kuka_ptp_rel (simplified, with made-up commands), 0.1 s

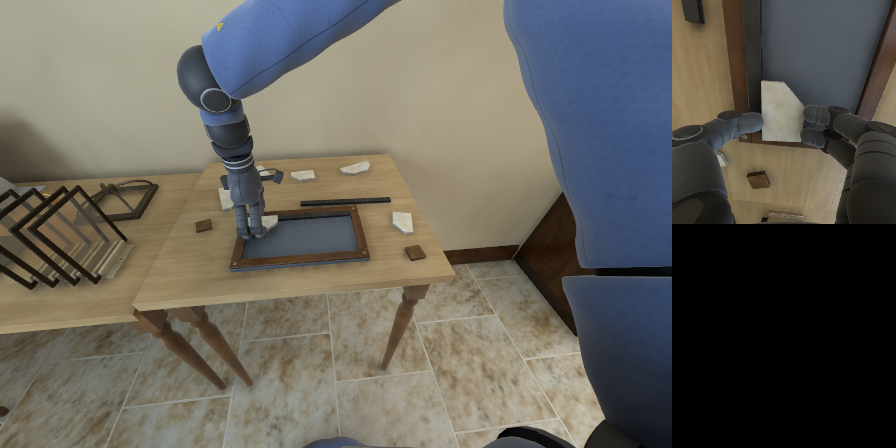R joints 126 4 -117 110 -57 23 15, 640 137 39, 6 0 -100, -100 1 -6, 45, tips 0 -36 160, 15 31 160, -15 32 160. Torso joints 484. Base. Head -6 43. Camera 138 -11 485, 73 -8 -68, -11 -99 0

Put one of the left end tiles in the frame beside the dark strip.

PTP_REL {A1 -0.24, A2 -0.08, A3 -0.10, A4 -0.06, A5 0.04, A6 -0.25, A7 -0.01}
GRIP(30.0)
